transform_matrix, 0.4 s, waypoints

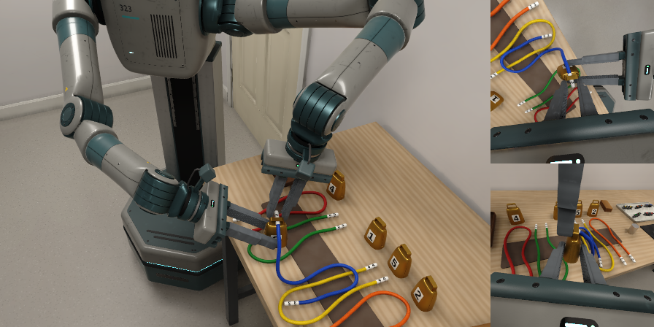R 597 430 106, -18 85 -50, 98 21 0, 33. L 577 438 160, 5 -20 -98, 21 -96 21, 20. Camera 1146 491 814, -72 -15 -68, -21 98 0
right matrix: -0.104 0.978 -0.181 0.597 0.490 0.209 0.846 0.430 0.865 0.000 -0.501 0.106; gripper: 0.033
left matrix: 0.978 0.205 0.047 0.577 0.211 -0.956 -0.202 0.438 0.003 0.207 -0.978 0.160; gripper: 0.020

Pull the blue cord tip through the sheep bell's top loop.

right matrix: -0.104 0.978 -0.181 0.597 0.489 0.209 0.847 0.430 0.866 0.000 -0.500 0.106; gripper: 0.023
left matrix: 0.978 0.206 0.046 0.577 0.211 -0.956 -0.203 0.438 0.002 0.208 -0.978 0.160; gripper: 0.000
